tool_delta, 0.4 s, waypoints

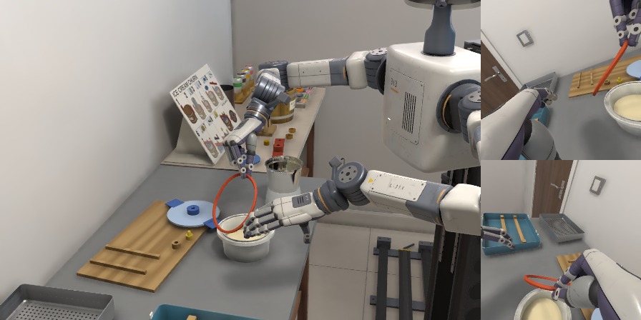R -4 575 1250, 10 92 -37, -87 -10 -49, 0, tips 13 40 126, 16 53 126, 6 45 63, -10 43 56, -22 41 51. L 63 647 1071, -31 93 21, 95 31 8, 96, tips 15 24 117, 21 -117 118, 4 -117 119, -13 -118 115, -28 -115 95. Base. Camera 799, -1 40 92, 100 3 0

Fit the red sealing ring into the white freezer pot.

R459453565t502515495i502486495m500500500r500500500l500500500 L500500500t500500500i500500500m500500500l500500500
